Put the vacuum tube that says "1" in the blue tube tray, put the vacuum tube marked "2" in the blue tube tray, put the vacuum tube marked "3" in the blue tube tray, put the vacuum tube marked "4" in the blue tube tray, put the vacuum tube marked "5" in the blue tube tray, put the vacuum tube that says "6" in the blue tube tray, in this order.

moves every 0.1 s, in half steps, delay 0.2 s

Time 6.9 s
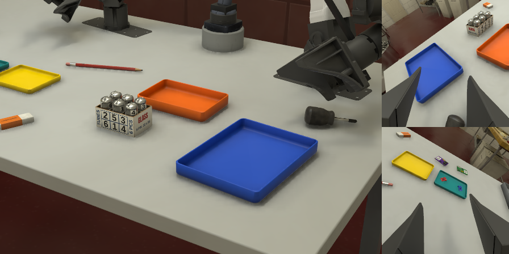C527 R412600606456536418419444519075 L538602501419535453475551582075

hold
L497490499499502498500
L493476497497504495500
L481462493488512486500
L463456491476524475460
L450468490465536465460
L444488491458542461475
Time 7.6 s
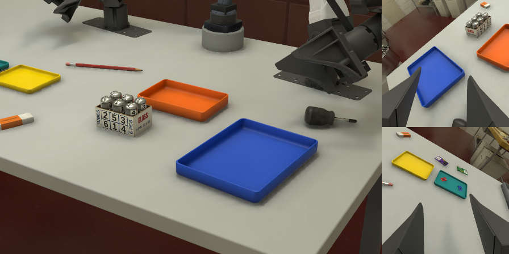C527 R412600606456536418419444519075 L535596500418539458487559580054

L445504489454546459500
L444510487450548461500
L446510483450548464500
L447512485448548465500
L446510483446550469500
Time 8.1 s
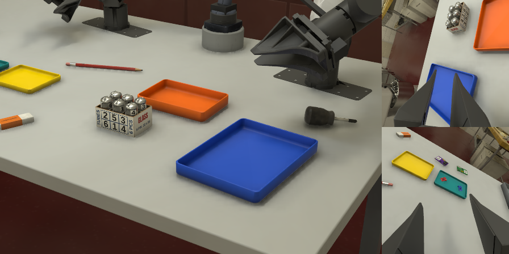C527 R412600606456536418419444519075 L521597499420553474537580547029

L443510482445550471500
L439508483445550471500
L438506486445548474500
L435506488444548477500
L433510489444550480500
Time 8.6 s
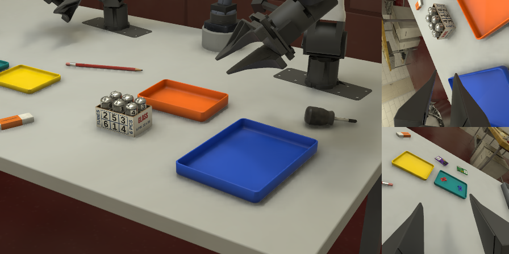C527 R412600606456536418419444519075 L507599496425563481565574486029

L427510491442552481500
L421506492441552484500
L416502496442550485500
L412502501441550486500
L411502503442548488500
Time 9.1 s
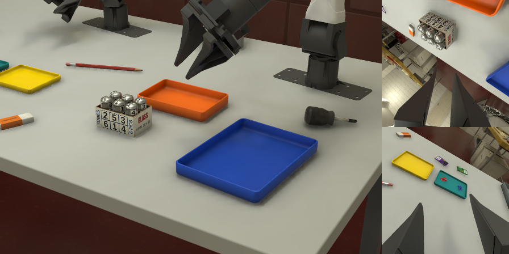C527 R412600605456536418419444519075 L489601495427566482556543429029

L412504505444546491500
L418506506452540496500
L430512506465530497500
L450518504479518497500
L473522503
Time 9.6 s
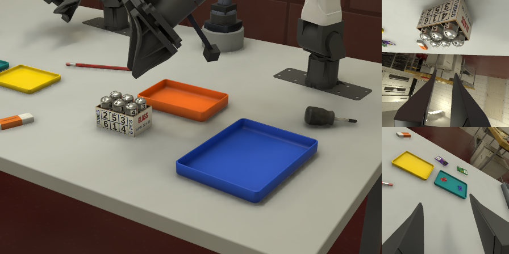C527 R412600606456536418419444519075 L470603496425563482527504404029

L491518501
hold
hold
hold
L500528500501500494500
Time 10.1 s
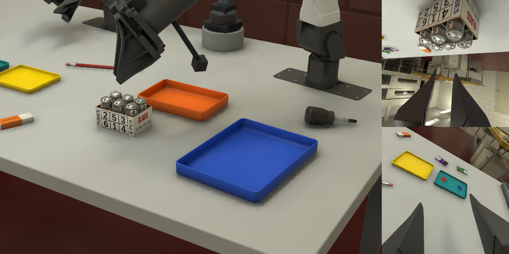C527 R412600606456536418419444519075 L466606497424563482523500403029

L499546503502498492500
L498552504502498492500
L498544504501500494500
L499538503
L501534502
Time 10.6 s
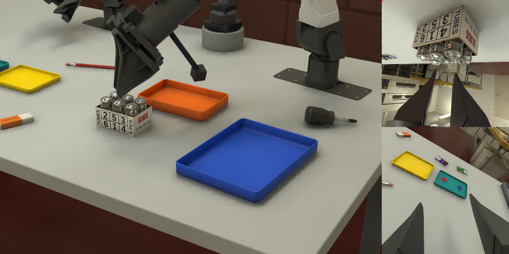C527 R412600606456536418419444519075 L466614497427566483523501403029

L501528502
L500522500
hold
L506520506
hold
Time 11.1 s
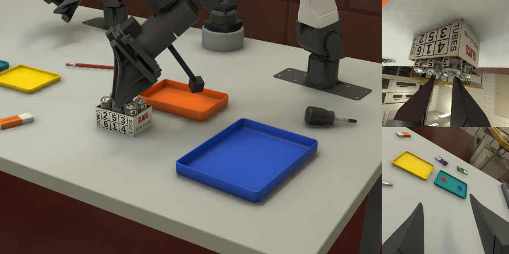C527 R412600606456536418419444519075 L465618497426565482523500403029

L508516504501498494496
hold
L507516503502500496496
hold
L506516506504500495496
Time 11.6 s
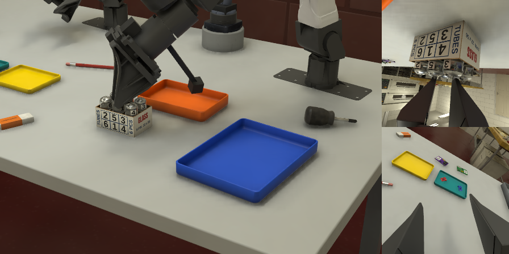C527 R412600606456536418419444519075 L465617497426565482524500403022

hold
hold
L508516504
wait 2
L502492503502500496500
L498468501
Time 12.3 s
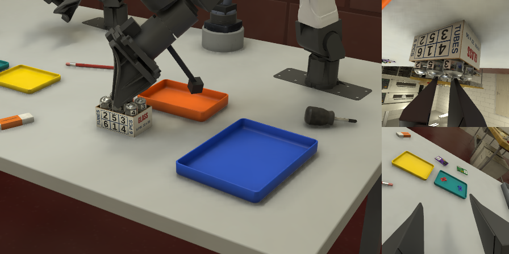C527 R412600606456536418419444519075 L465617497426565482524500403021

L498440497
L503418493498498501500
L518402481498490504500
L542404463498480504500
L569438441500472500500
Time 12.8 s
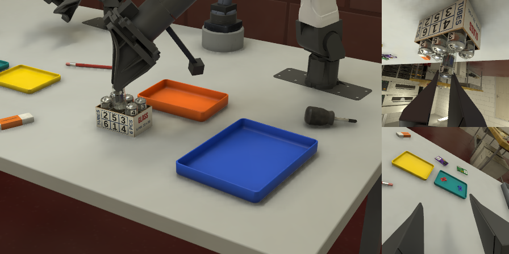C527 R412600606456536418419444519075 L466607497428567482525500403021

L586476434502468499500
L593496430502464499500
L593498430499462503500
L589498427499462503500
L586500427499462503500
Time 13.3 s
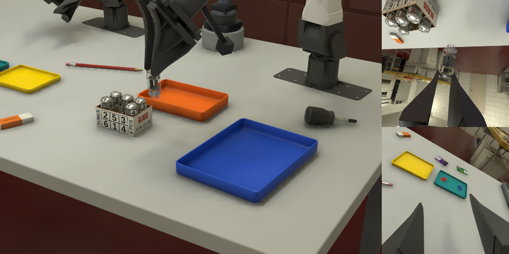C527 R412600605456536418419444519075 L484598482435567465548501412021

L585502430499462503500
L588506433499462503500
L590516433500462500500
L586526434500464500500
L572544443501468502500
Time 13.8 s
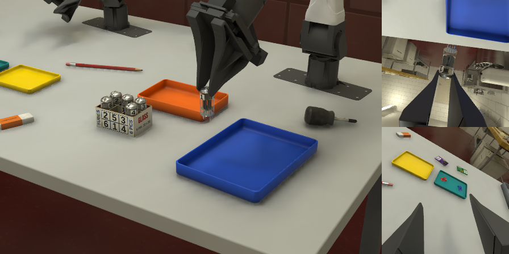C527 R412600606456536418419444519075 L505599465448566446574502432021

L555560457501476502500
L534560475500484500500
L517546489
L506524494
hold
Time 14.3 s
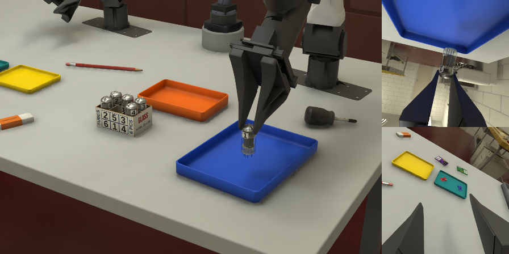C527 R412600605456536418419444519075 L519610454460566436586502448021

hold
hold
L503514498
L503526498
L504532499
L504528499
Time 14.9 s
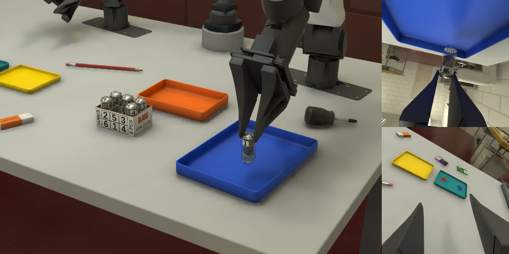C527 R412600606455536418419444519075 L519613454460565436586502448021

L503522498500498500500
L502518496
L502512496
hold
hold
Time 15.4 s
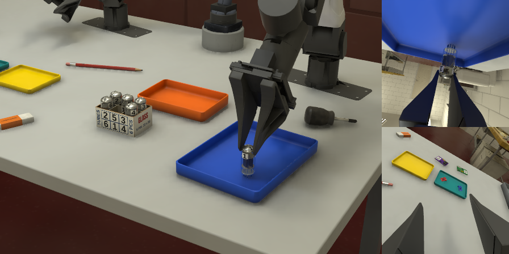C527 R412600606456536418419444519075 L519617453460565435586502449021

hold
L505512504503498498516
hold
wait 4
L503486501503500501500
L498462504
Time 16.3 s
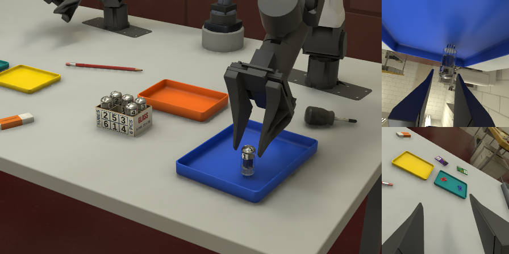C527 R412600606456536418419444519075 L519617453460565435586502449037

L473440525500508500500
L449436546497518499496
L426454570497530499500
L421482583501534497496
L418498587501536497496
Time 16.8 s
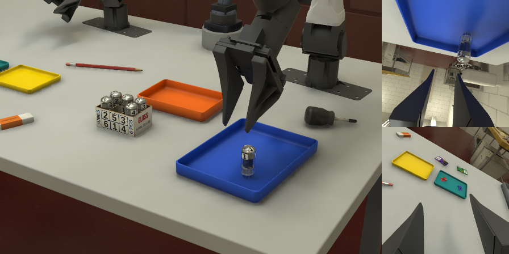C527 R412600605456536418419444519075 L510608462453566441579502439033

L419502584501536497497
L420502579501538497500
L422498575501538497500
L417494574500538500500
L412492574500538500500
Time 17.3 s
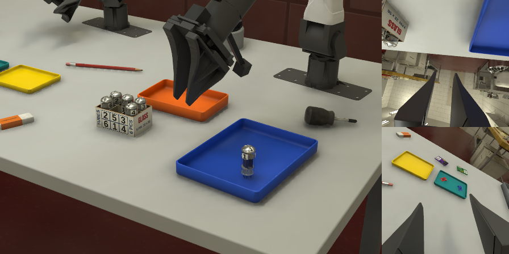C527 R412600606456536418419444519075 L492607480440567456559501420028

L413500579499536498500
L417506581499536498500
L420512574499532498500
L427516560498524501500
L453528541500514500500
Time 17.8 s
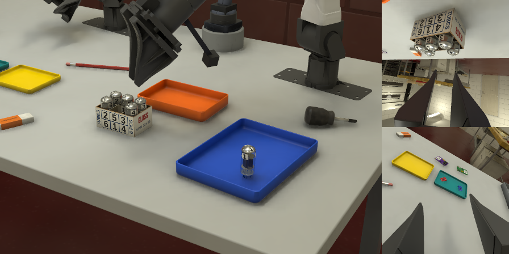C527 R412600605456536418419444519075 L470607500429567478530500405028

L481536522501506497500
L497528509
hold
hold
L500506500
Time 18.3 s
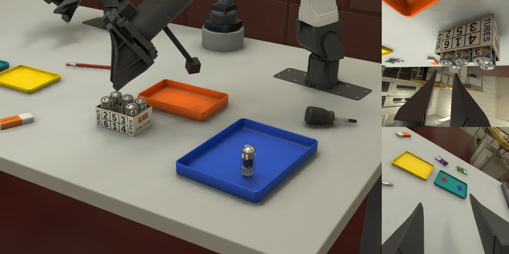C527 R412600606456536418419444519075 L464613506428567483524500403028

hold
L498512501
L499520503
L499526503
L501526504
L499522503
L499518503
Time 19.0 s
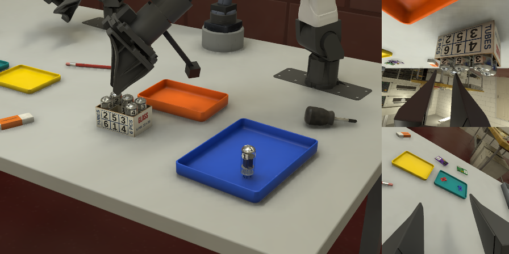C527 R412600606456536418419444519075 L464616506428568483524500403028

hold
hold
L504510502
L504510502501498497496
hold
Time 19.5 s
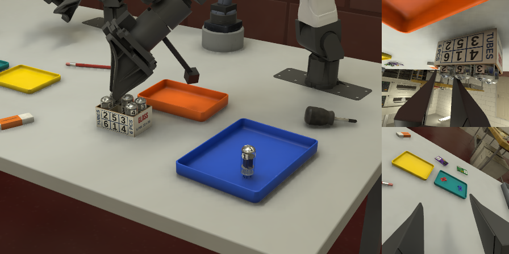C527 R412600606456536418419444519075 L463617506428567482523500403028

L504512502502500499496
L504512502503500498496
L503510505502500496496
hold
hold
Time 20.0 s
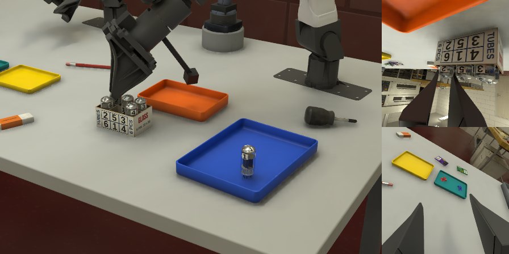C527 R412600606456536418419444519075 L463617506427566482524500403021

L507512503502500496496
hold
hold
L501488502
L497462499502498499500
L497438495
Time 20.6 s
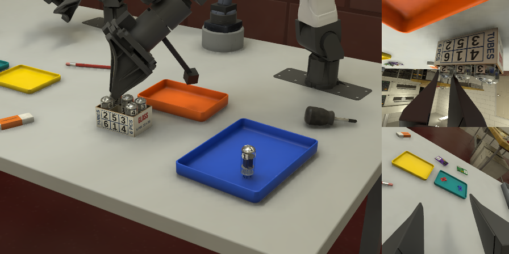C527 R412600606456536418419444519075 L463617506428567482524500403021

L503422493
L518412483497492502500
L544414469497482502500
L574440452500472500500
L592474444502468499500
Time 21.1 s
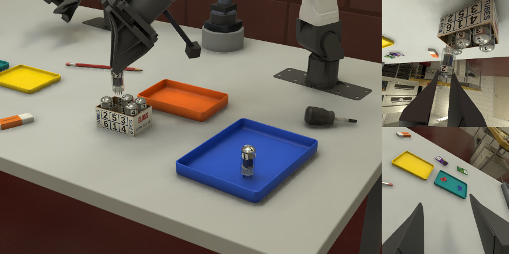C527 R412600606456536418419444519075 L467601503429567478529499404021

L597496441502464499500
L594504446502464499500
L592504444500462500500
L591502442499462498500
L590500441499462498500
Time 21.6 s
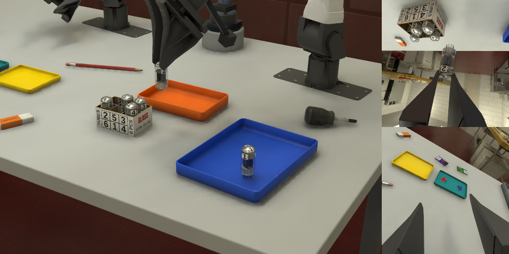C527 R412600605456536418419444519075 L489598489439568459556500417021

L589498442500464500500
L590496441500464500500
L592498440500462500500
L594512438500462500500
L588532445500466500500
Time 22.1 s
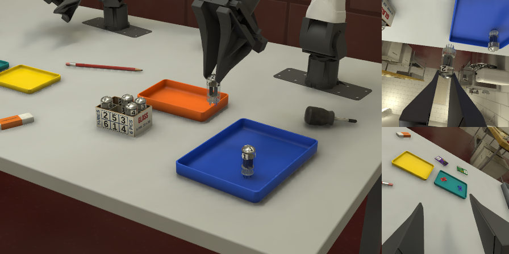C527 R412600606456536418419444519075 L509598475453568443577499436021

L570550454500470500500
L549562465500476500500
L530558480500484500500
L513544491
L504522495
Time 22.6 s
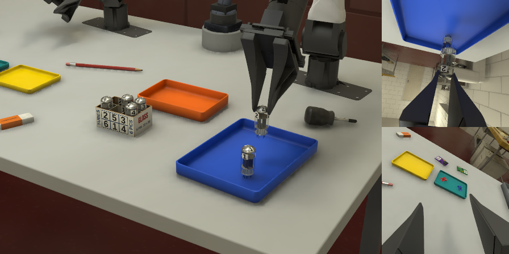C527 R412600605456536418419444519075 L526609464470568433591499458021

hold
L503504498
hold
L503506498
L503514498
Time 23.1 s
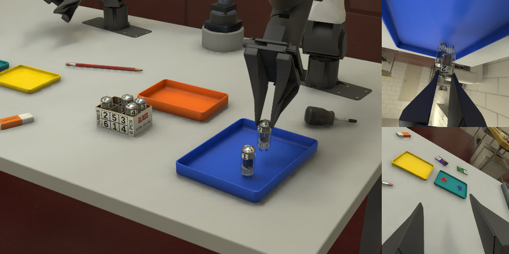C527 R412600606456536418419444519075 L526611463470567433591499458021

L503524498
L503530498
L502528496
L502520496
L502516499
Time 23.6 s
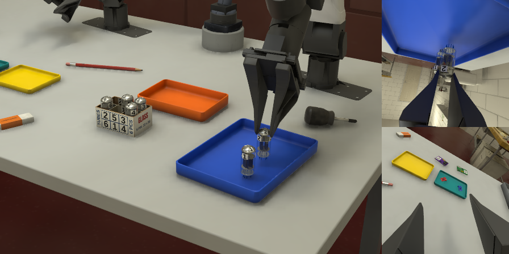C527 R412600606456536418419444519075 L526616463470568433591499458021

L502510499
hold
hold
hold
L504510502502500499516
hold
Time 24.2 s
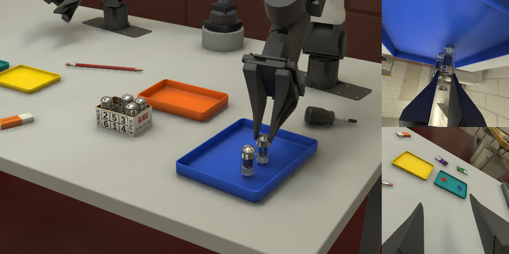C527 R412600606456536418419444519075 L526617463469567432591499458021

hold
L504508502
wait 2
L503484501
L498460504500502500500
L473440520498512501500
L448436537498524501496
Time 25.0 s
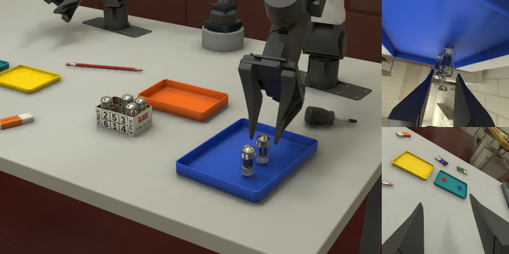C527 R412600606456536418419444519075 L526616463470567433591499458037

L428450550498536501500
L425472554498540501500
L427492553501540502500
L429500549503538501500
L431500548502538499500
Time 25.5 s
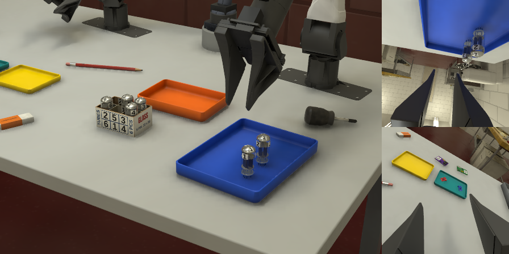C527 R412600606455536418419444519075 L512606473454567442578499437033

L430498546500540500500
L431498548500540500500
L429500549502540499500
L425504554502540499500
L424508555501540502500
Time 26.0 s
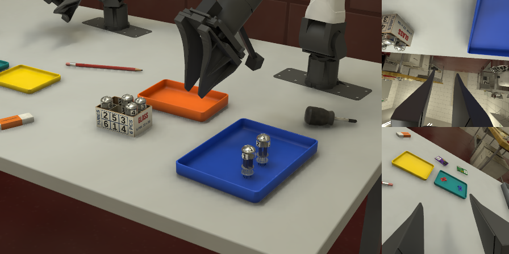C527 R412600606456536418419444519075 L495606485437567460554500416033

L424514555501536502500
L426518548499532503500
L449528536498522501500
L475534521499510498500
L492526510
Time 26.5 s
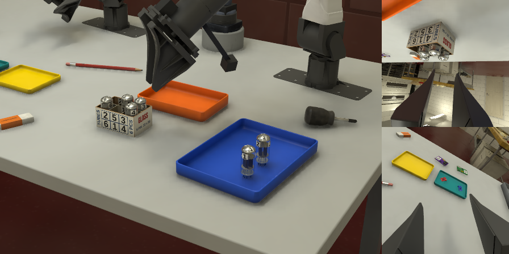C527 R412600606456536418419444519075 L478609497428567481526501404033

hold
hold
hold
L498514504502502499500
L496522508503504501500
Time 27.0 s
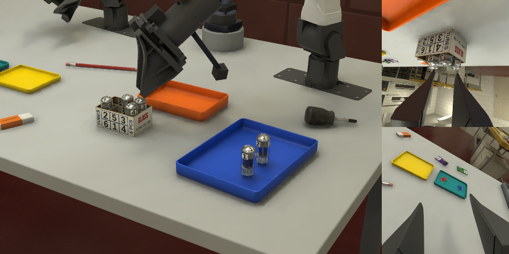C527 R412600606456536418419444519075 L476613499428567482524500403033

L498526508
L501524504
L499518503
L498514504
hold
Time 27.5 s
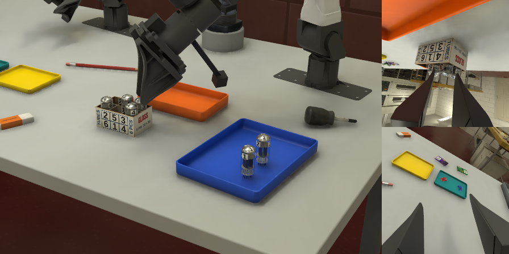C527 R412600606456536418419444519075 L476617500428567484523502403033

hold
hold
L499506503500502500496
hold
L499506503502502499496
L499506503502500499496
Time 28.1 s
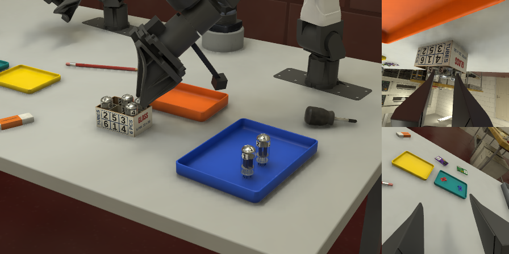C527 R412600606456536418419444519075 L476618500427567484523501403029

L498504504500502500496
L500502500500500500496
L499504503500502500496
hold
L499504503502500499496
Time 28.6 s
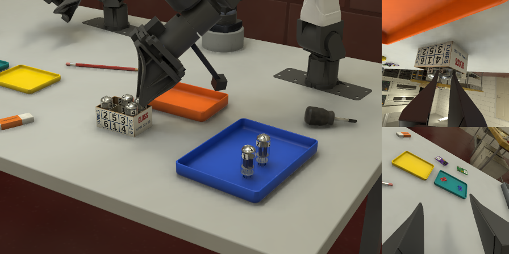C527 R412600606456536418419444519075 L476618500427567484523501403021

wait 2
L499480498500500500500
L500456493498500501500
L498432494
L503420491498498501500
L518418473498490501500
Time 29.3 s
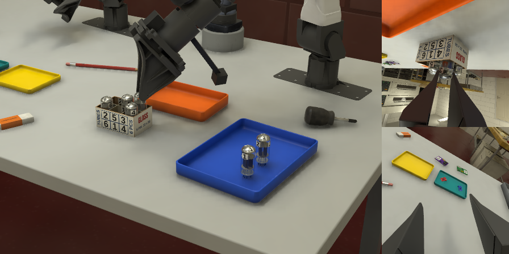C527 R412600606456536418419444519075 L476614499428567484523501403021

L537424451498480501500
L554450436498470501500
L559476430500466500500
L563492428500464500500
L561496426498462501500
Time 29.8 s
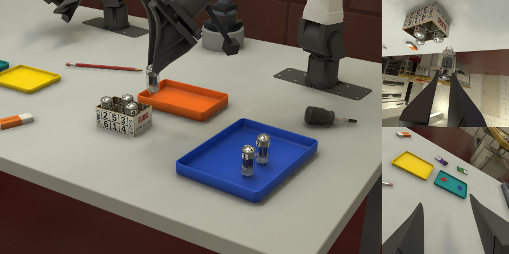C527 R412600606456536418419444519075 L485599488432567471540501408021

L561498429498462501500
L564502429498462501500
L565516428500464500500
L564534429502464499500
L556556439502466499500
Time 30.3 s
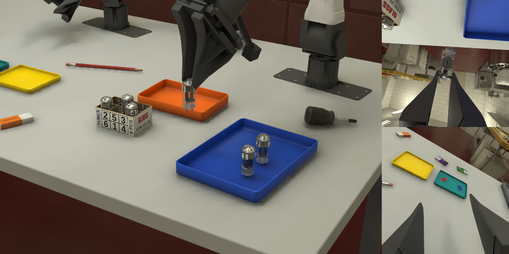C527 R412600606456536418419444519075 L499599472443567452564500423021

L544566457502472499500
L527558475500482500500
L511538488
L504518495
L501508497
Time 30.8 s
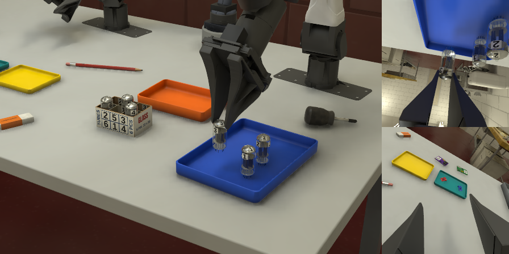C527 R412600606456536418419444519075 L509612461455568442579500439021

hold
hold
L505518497
L503528498
L503532498
L503526498
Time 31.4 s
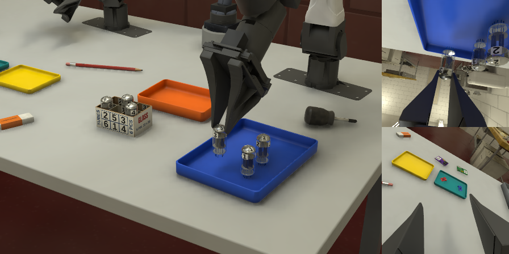C527 R412600606456536418419444519075 L509614461454567441579500439021

L502520496
L502516496
hold
hold
hold
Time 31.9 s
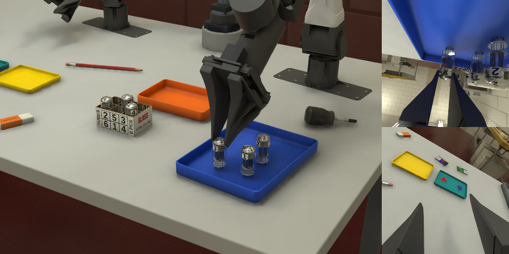C527 R412600606456536418419444519075 L509618460454567441579500439021

L504512502503498498516
hold
hold
L506508501
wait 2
L504484499
L498458501499500498500
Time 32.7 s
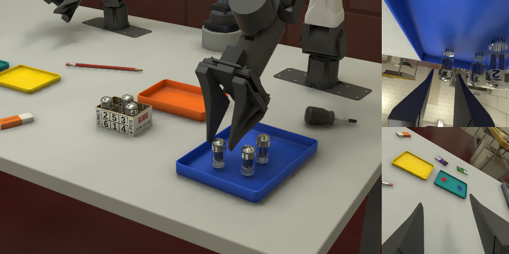C527 R412600606456536418419444519075 L509618460454567441579500439037

L481434515497504499500
L462426532498510501496
L436438552498520501500
L424462562498526501500
L417488571501528497500
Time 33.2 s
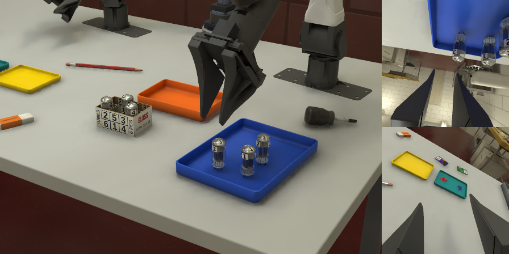C527 R412600605456536418419444519075 L502606466450567445574500433033

L415502575501528497500
L414506576501528497500
L417510574500526500500
L425514564500522500500
L437520553498518501500
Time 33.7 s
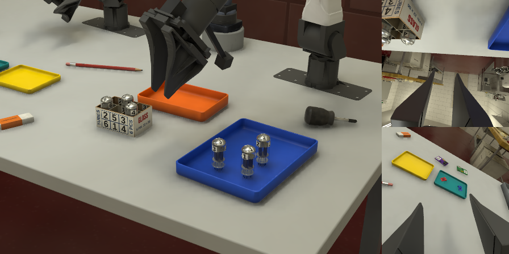C527 R412600606456536418419444519075 L483606483440568458558500418033

L463528534500510500500
L483532518501504497500
L497526509
hold
hold
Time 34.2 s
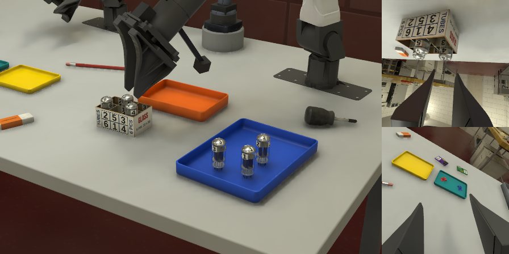C527 R412600606455536418419444519075 L473612493436568465548500412033

hold
L494516502500502500500
L489524505503504501500
L491532504
L495530503
L498526504
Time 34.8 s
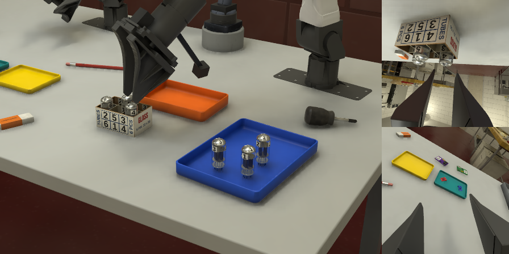C527 R412600605456536418419444519075 L472614493435568466547500412033

L498520504
hold
L498508501500500500500
hold
L501506502500500500496
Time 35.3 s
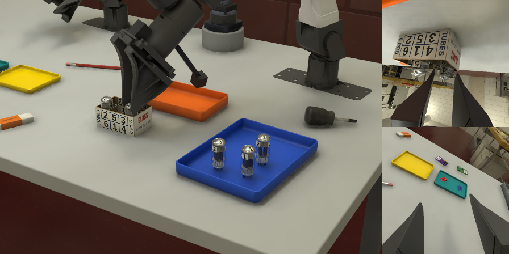C527 R412600606456536418419444519075 L471618493435568466547501412033

L502506503
L501506504502500499496
L501504502502500499496
L499504503500500500496
L498502504500500500496
